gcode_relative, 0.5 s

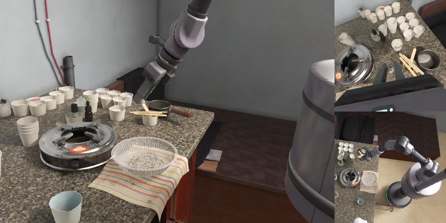R 594 289 119, 41 38 -83, 63 -78 -5, 23. Camera -294 608 470, 83 -39 -39, -41 -91 4

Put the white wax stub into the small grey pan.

G91 G1 X45.2 Y-60.9 Z0.4 A-3.2 B2.5 C-6.0 S0.2
